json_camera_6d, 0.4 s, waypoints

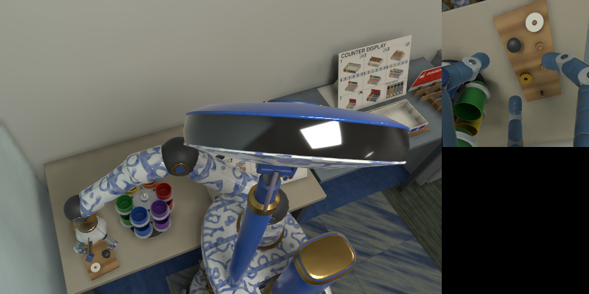R -396 309 1173, -6 57 82, -94 -30 14, 67, tips 0 -41 147, 36 21 147, -36 21 147. Base. Camera 1298, 7 -57 -82
{"arm": {"position": [-0.396, 0.309, 1.173], "rotation": [-0.330, 0.761, -0.559, -0.942, -0.303, 0.144], "gripper": 0.067, "thumb": [0.000, -0.041, 0.147], "index": [0.036, 0.021, 0.147], "middle": [-0.036, 0.021, 0.147]}, "base": [0.000, 0.000, 0.000]}

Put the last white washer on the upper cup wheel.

{"arm": {"position": [-0.427, 0.393, 1.213], "rotation": [-0.448, 0.714, -0.538, -0.891, -0.407, 0.202], "gripper": 0.068, "thumb": [0.000, -0.042, 0.147], "index": [0.036, 0.021, 0.147], "middle": [-0.036, 0.021, 0.147]}, "base": [0.000, 0.000, 0.000]}
